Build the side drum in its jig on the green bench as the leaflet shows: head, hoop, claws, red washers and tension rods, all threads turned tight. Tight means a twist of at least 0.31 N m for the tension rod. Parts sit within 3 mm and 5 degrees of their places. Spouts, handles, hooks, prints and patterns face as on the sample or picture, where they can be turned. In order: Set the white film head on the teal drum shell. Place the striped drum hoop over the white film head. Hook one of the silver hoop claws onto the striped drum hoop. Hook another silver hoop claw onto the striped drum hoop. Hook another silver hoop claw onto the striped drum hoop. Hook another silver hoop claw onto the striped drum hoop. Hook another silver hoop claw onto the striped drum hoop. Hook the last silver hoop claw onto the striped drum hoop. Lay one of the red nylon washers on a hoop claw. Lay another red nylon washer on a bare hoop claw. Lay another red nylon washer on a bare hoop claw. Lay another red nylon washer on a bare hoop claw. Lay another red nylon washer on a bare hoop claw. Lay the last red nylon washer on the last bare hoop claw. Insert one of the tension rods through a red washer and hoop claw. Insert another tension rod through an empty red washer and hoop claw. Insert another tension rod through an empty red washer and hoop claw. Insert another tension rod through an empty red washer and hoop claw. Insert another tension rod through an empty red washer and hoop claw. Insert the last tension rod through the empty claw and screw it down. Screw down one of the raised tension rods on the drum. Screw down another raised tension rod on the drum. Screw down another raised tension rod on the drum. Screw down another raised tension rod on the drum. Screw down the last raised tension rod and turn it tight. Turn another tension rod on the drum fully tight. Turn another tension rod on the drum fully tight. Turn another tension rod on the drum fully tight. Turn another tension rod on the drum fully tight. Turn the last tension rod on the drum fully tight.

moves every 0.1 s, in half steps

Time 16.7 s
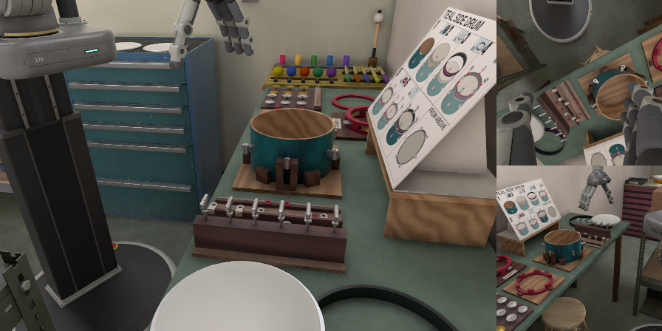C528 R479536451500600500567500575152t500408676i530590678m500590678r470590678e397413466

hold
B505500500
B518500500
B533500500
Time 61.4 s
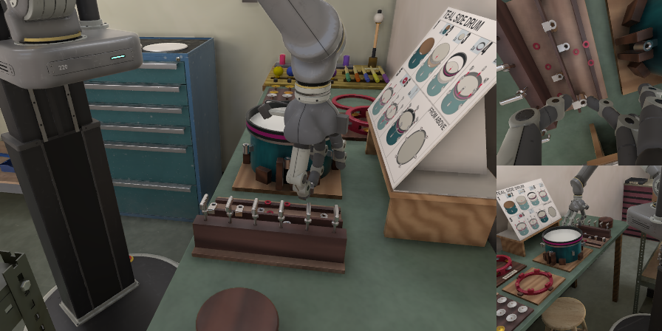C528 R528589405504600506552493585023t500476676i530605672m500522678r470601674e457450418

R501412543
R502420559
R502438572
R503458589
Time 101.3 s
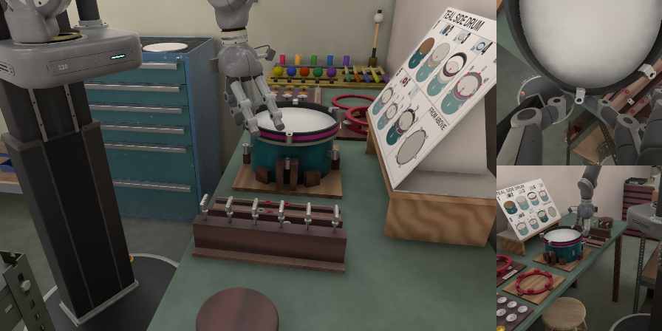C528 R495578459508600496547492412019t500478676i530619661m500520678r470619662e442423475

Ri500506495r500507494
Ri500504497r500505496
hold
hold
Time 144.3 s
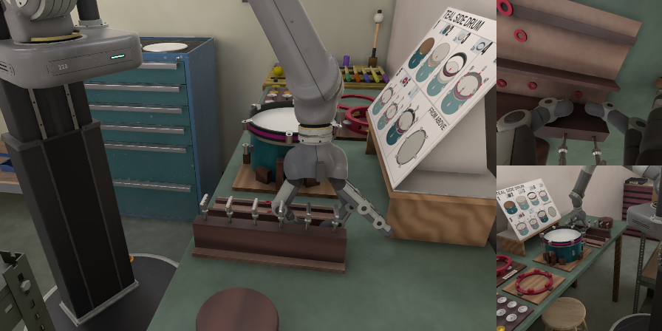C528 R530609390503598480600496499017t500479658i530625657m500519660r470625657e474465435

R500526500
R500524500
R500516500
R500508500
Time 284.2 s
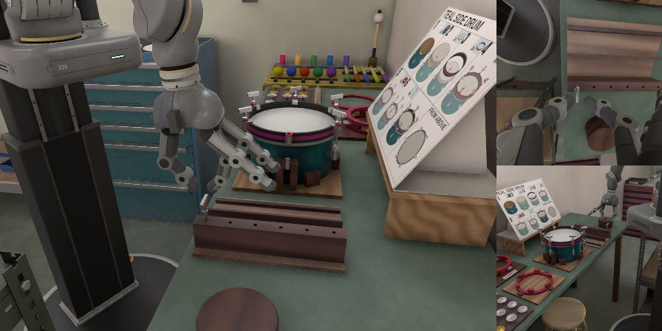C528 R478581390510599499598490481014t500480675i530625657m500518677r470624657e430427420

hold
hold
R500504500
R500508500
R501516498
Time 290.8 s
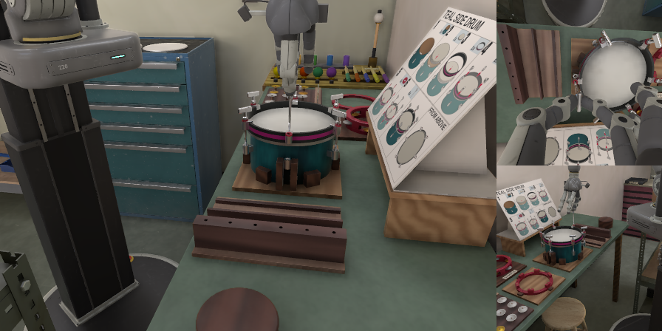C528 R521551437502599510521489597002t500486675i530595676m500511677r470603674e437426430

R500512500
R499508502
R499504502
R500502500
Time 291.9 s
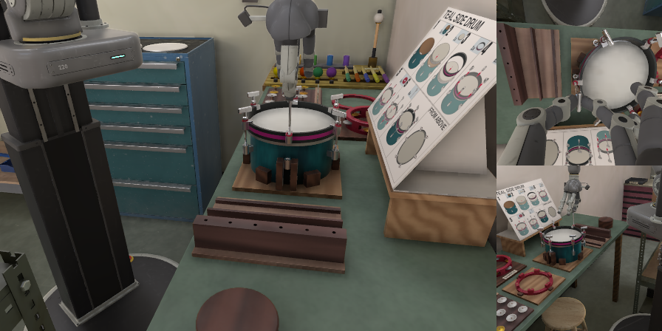C528 R521553437502599510521489597002t500486675i530595676m500511677r470603674e438427429

R499508497502500501500
R499514497504500500500
R499520497505500498500
R499528497505500498500
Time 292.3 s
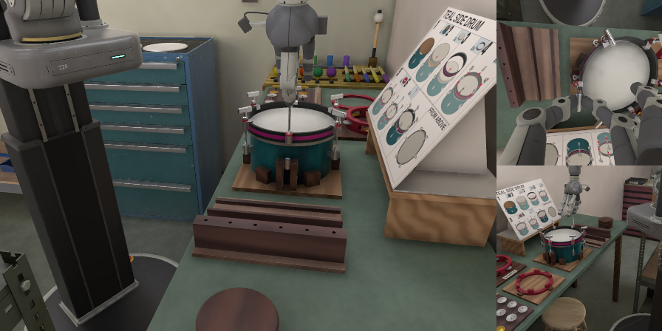C528 R521556437503599513520487597002t500486675i530595676m500511677r470603674e439429427

R498532499504500500500
R498534499
R500532500
R499530502501500498500
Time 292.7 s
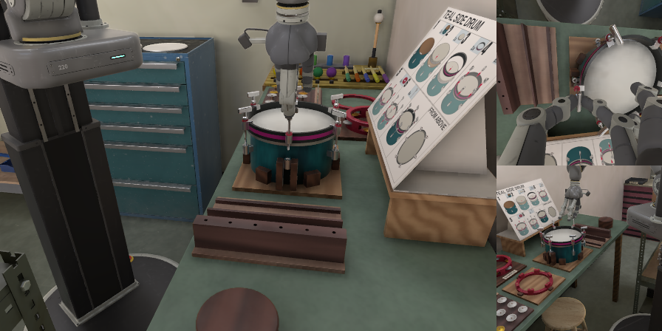C528 R521563437503599515520485597002t500486675i530595676m500511677r470603674e442432424

R499528502
R498522499
R499516502
R502508505496500500500
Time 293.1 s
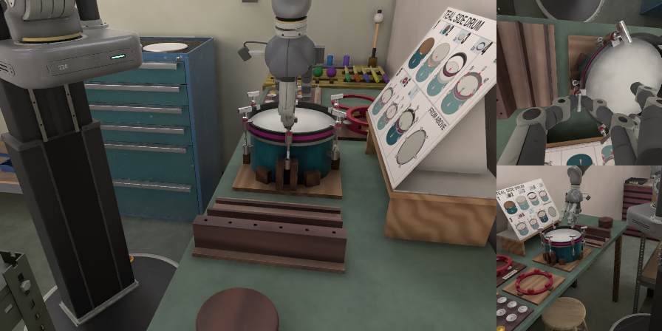C528 R521568437503599516520484597002t500486675i530594676m500511677r470603674e444435423

R502500510493500501500
R502498514493500501500
R501498512493500501500
R501500503
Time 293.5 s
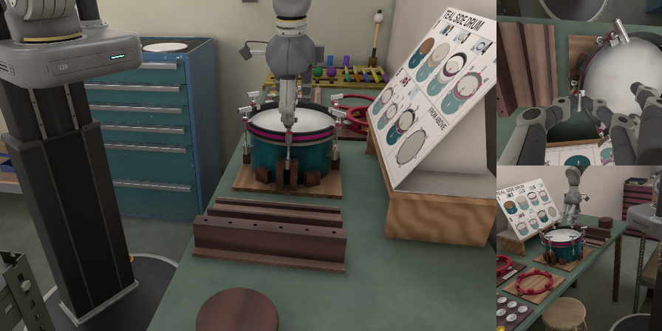C528 R521569439502599510521489597002t500486675i530594676m500511677r470603674e446434427

R499500497
R500504496
R499508497500502500500
R500508500500516500500
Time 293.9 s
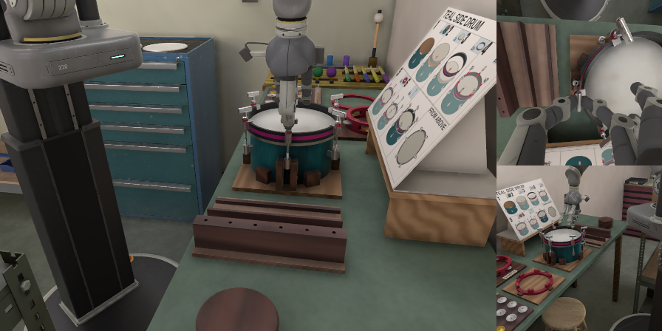C528 R521570439502599510521490597002t500486675i530595676m500511677r470603674e447434427

R499504502500534500500
R499504502500558500500
R499504502500580500500
R499502502500590500500
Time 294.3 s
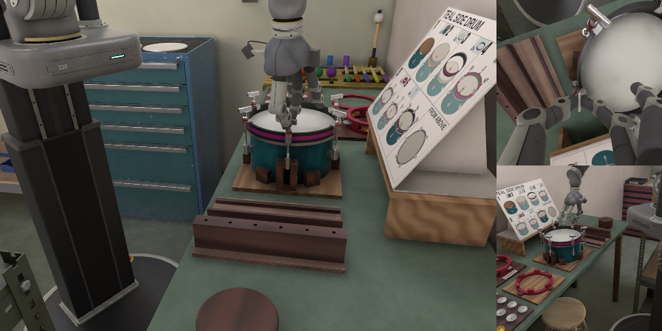C528 R521570439506599508559490580002t500486675i530595676m500511677r470603674e446431432

R499502502500588500500
R499498502500568500500
R501494503500544500500
R502494501500522500500
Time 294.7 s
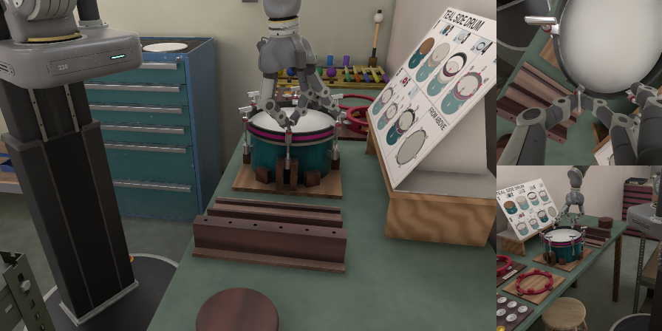C528 R521570439509599504590490543002t500486675i530595676m500511677r470603674e447429440

hold
hold
R500498500t500510496m500485493r500504497
R500500500t500503499m500495498r500502499
R501498503t500499500m500501500r500501500
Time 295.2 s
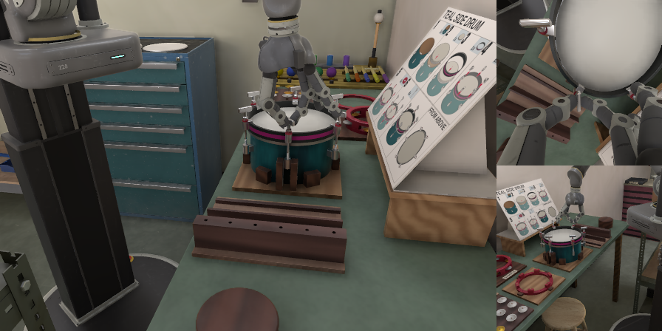C528 R521570439510599504592490538003t500485675i530595676m500511677r470602674e447429440

R501496507t500498500m500502500
R498498517t500497500m500503500
R498500526t500497499m500504500r500499500
R512500535t500488499i500514493m500513500r500511493
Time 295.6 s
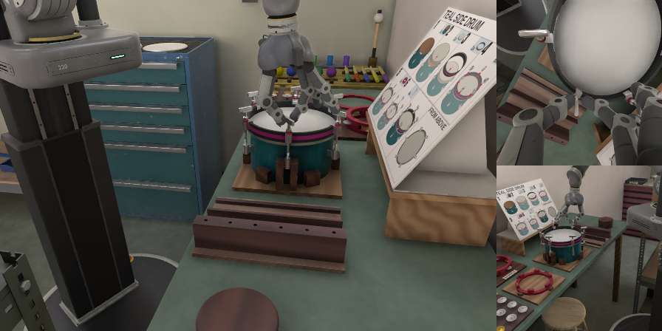C528 R521569443510599504592490538013t500479676i530595676m500515677r470602674e447428442

R532500540500498500500t500486499i500520489m500513501r500514491
R554500526t500488499m500511501r500517488
R567500504t500492499i500515490r500512491
R556500472t500497499i500512491
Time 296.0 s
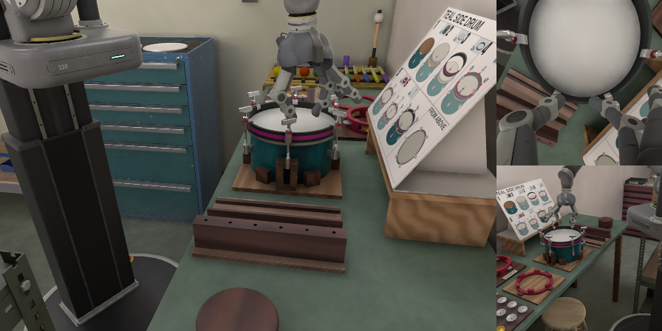C528 R533569447509600504592490538041t500463675i530618663m500527678r470621661e453433444

R530500448501498498500t500501500i500509493r500505495
R490500439t500502500i500505496
R455502447500498500500t500502501r500504496
R435502475500498500500t500501501
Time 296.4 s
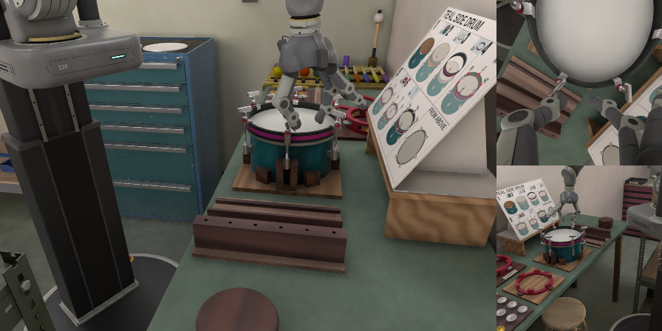C528 R529569436509599504591490539037t500468675i530624658m500528678r470620661e452433439

R433502509500498500500r500505496
R455500542500498500500i500501499r500505496
R486500560t500500501
R525500557500498500500
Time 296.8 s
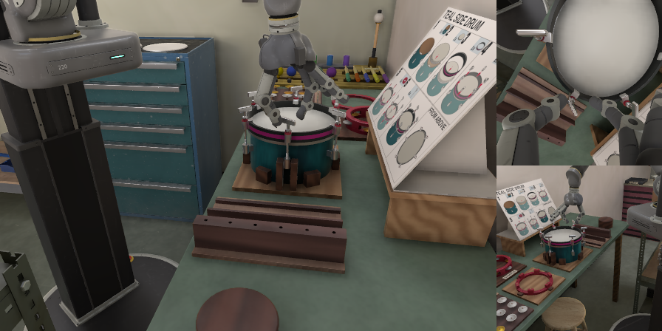C528 R522569445510599504591489541038t500466676i530623658m500528678r470624658e447429442

R553500542t500502500
R564500511
R560500478500498500500t500504499
R532500449t500504499
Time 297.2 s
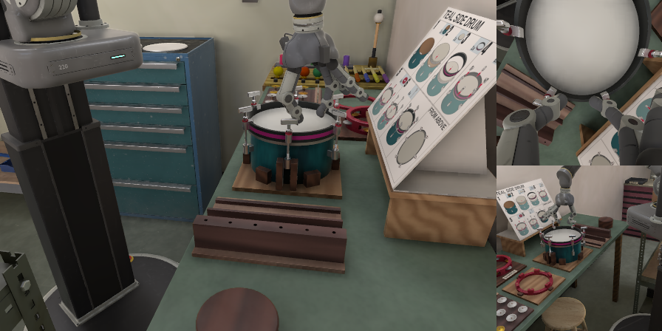C528 R534569447509600504590490542037t500467676i530623658m500528678r470624658e454434443

R499500435t500504499
R462500446501498498500e479486479
R438502467e467474490
R434502503t500498501
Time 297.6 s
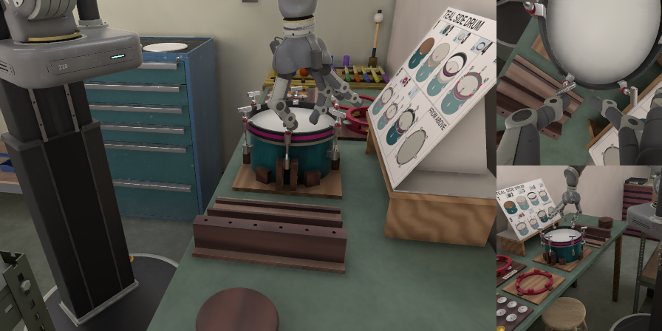C528 R528569436510599505590489543032t500473675i530623658m500528678r470624658e450432438

R447500534500498500500t500497501
R479500557t500496501
R513500564
R546502547
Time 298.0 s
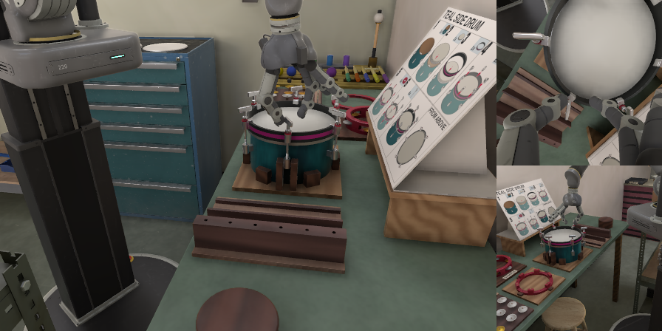C528 R524569447510599504589489544037t500467676i530623658m500528678r470624658e448429443

R566500524499498502500
R563500486
R543500457
R507500441501498498500t500502500
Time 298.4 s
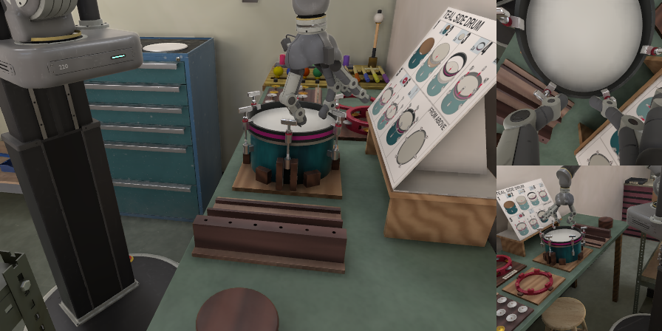C528 R535569445509600504589490544036t500468676i530623658m500528678r470624658e455435443

R472500439t500501500
R443500461501498498500
R431502491t500499500
R445500526500498500500
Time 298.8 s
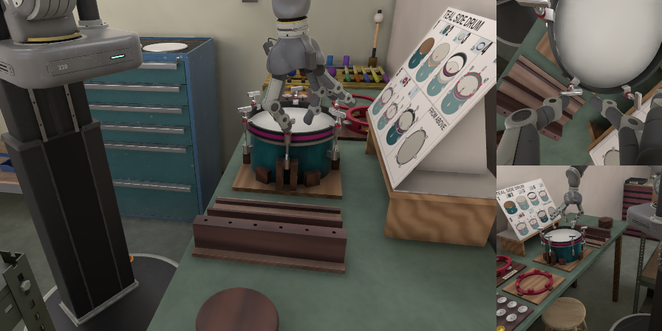C528 R523570437510599505588489546034t500471676i530623658m500528678r470624658e449431438

R470500552t500498500
R505500563t500498500
R537500556
R559500529500498500500
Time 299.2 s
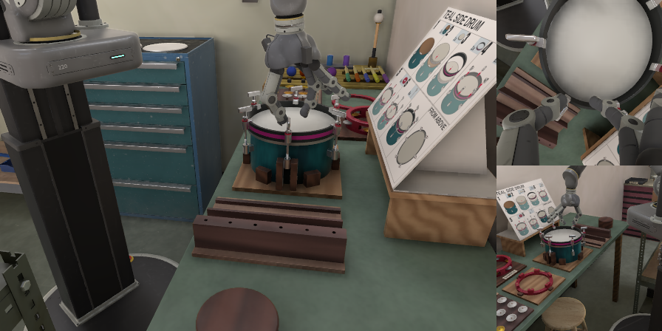C528 R526570449509599505588490546038t500467676i530623658m500528678r470624658e450430444

R568500498
R547500463502498501500t500503500
R517500442
R481500439t500502500
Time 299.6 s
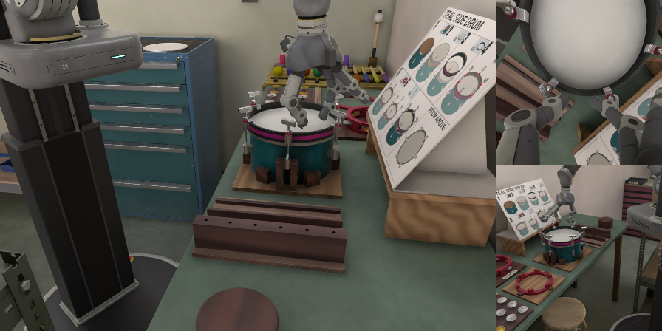C528 R535570442508600505588490547035t500470676i530623658m500528678r470624658e455435440

R450502453499498497500
R436502484
R438500517500498500500t500498500
R462500537t500497500
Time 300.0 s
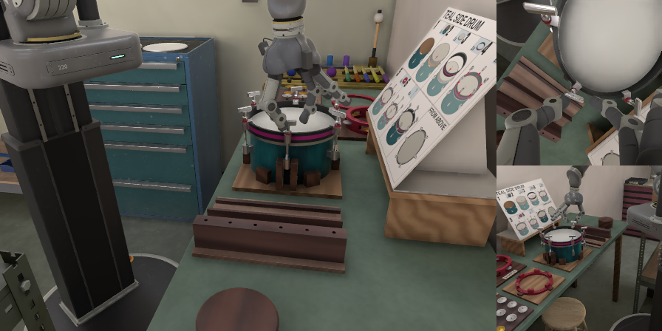C528 R522570439510599505587489549034t500471676i530623658m500528678r470624658e448430438

R488500548t500497500
R507500541t500498500
R514500522500498500500
R502502483503498495500
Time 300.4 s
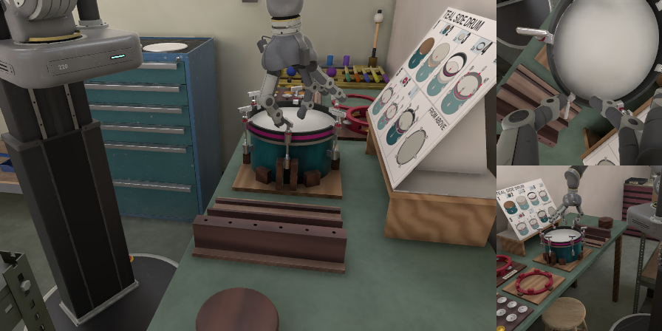C528 R523570445510599505586489550038t500466676i530623658m500528678r470624658e448429442

R485504453506500492500t500502500
R484504459505502494500t500503500
R495500484
hold
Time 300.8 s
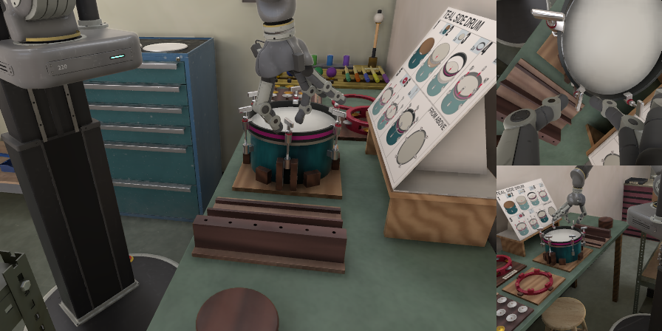C528 R521570439514599508586484549035t500469676i530623658m500528678r470624658e445429436

Rt500504500m500497500r500501499
Rt500503499i500501499m500494498
Rt500503500m500498500
Rt500504499m500493498r500501499
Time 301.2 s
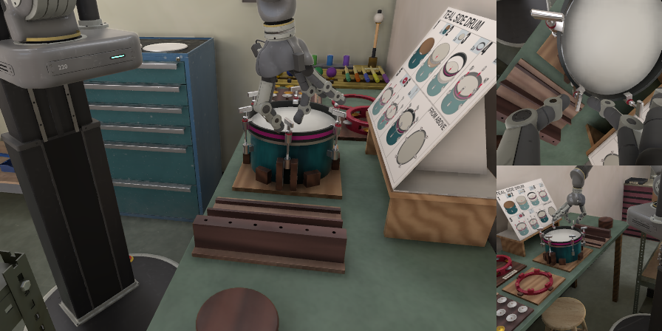C528 R521570439514599508586484549029t500472675i530623659m500524677r470623659e445429436

Rt500501501i500502498m500501501r500502498
Ri500503497r500503497
hold
hold
R500492500t500497500m500504500
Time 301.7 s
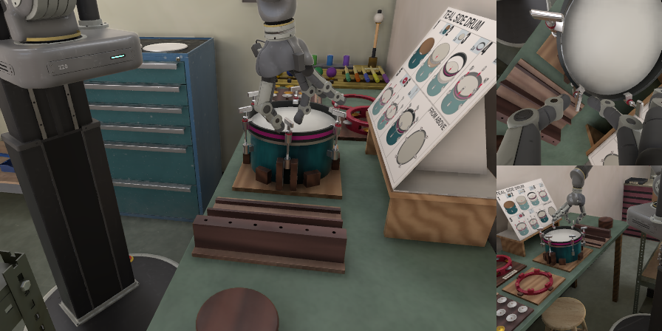C528 R521570439514599508586484549028t500473676i530622659m500524678r470622659e445429436

R502482501500498500500
R511470505500496500500
R526464511499492502500
R550466520499484502500
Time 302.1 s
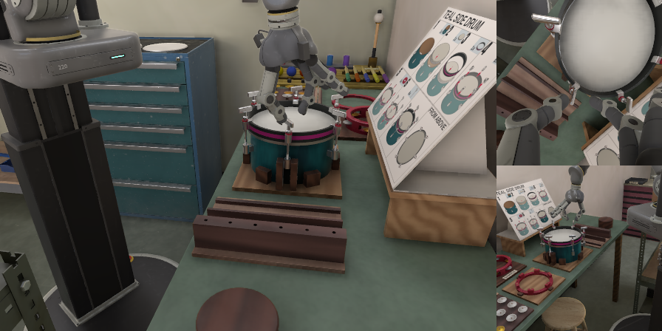C528 R524564440513599508584485552034t500470676i530622659m500528678r470622659e444427437

R571474528498476504500
R583490534498472504500
R589502537496470503500
R581514535496472503500
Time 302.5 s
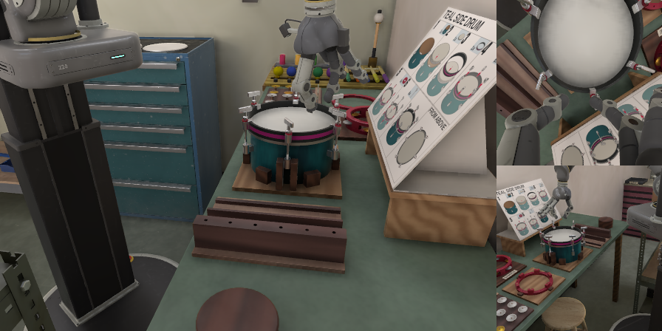C528 R541561447508599508572488568035t500470676i530622659m500528678r470622659e454436438

R565522527497478501500
R541526516498486499500
R519526507
R505520503501498498500
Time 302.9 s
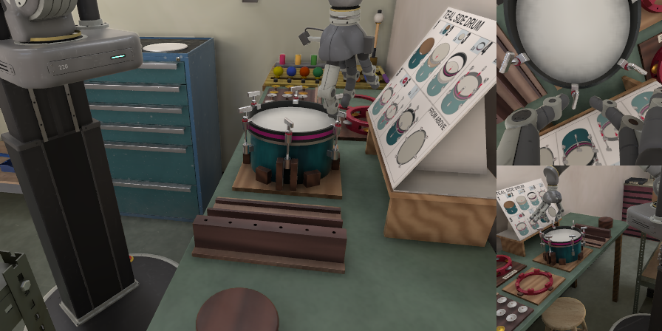C528 R551567452506600508564490576035t500470676i530622659m500528678r470622659e464445440

R502512501
R498508499
R498502499
hold
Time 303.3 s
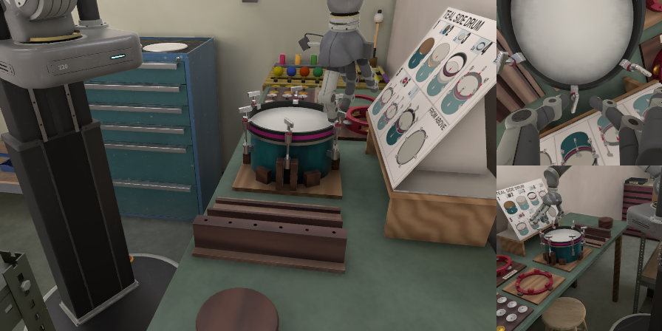C528 R551569452507599508564489577035t500470676i530622659m500528678r470622659e464446439

hold
R493500510
R489500523
R498500541
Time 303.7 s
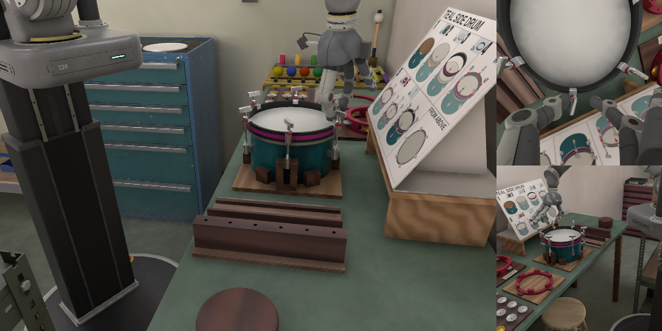C528 R550569454507599508564489576035t500470676i530622659m500528678r470622659e464445440

R514500549
R540502542
R559502525
R558500491t500502499
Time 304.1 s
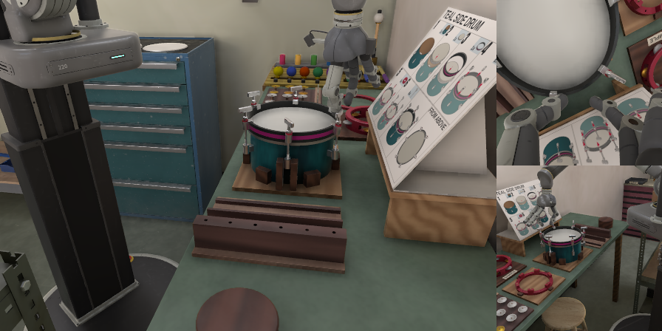C528 R556569462506599508564490576037t500468677i530622659m500528678r470622659e469450445

R541500458
R508500437t500501499
R477502433
R447502454
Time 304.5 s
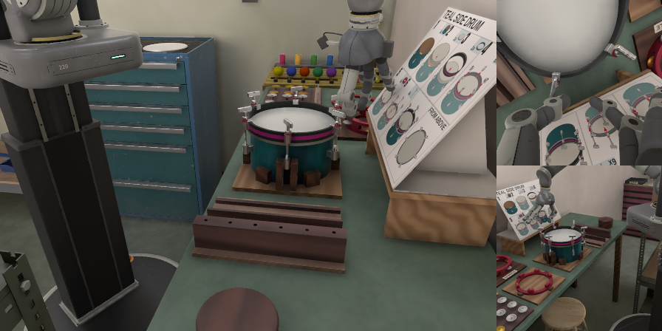C528 R561569452507599508564489576032t500473675i530622659m500528678r470622659e469453441

R435500484t500497501
R445498522
R466500552t500496501
R501502565
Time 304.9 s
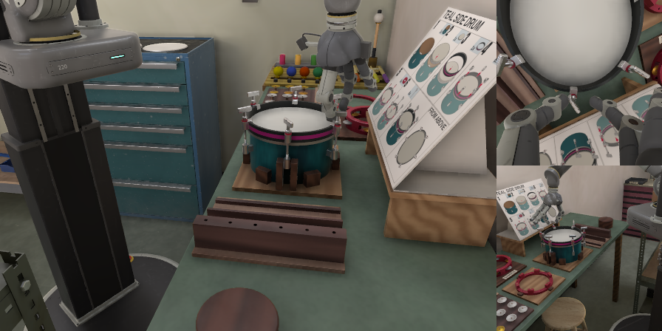C528 R550569454507599508563489576036t500469676i530622659m500528678r470622659e463445441

R533500561
R557500534
R564500502t500503500
R546500465t500504500
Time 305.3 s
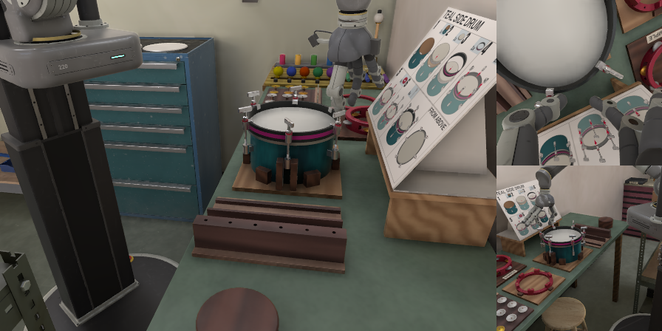C528 R558569462506599508564490576038t500467676i530622659m500528678r470622659e470452446

R521500439
R483502434
R456502445
R439500479t500498500
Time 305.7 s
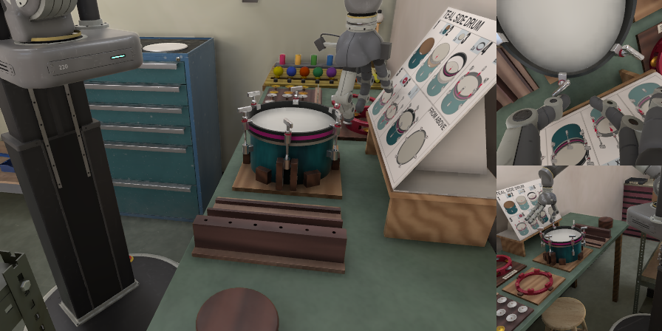C528 R558569450507599508564489576033t500472676i530622659m500528678r470622659e468451440

R438500512
R460500545t500497500
R491500564
R526500562
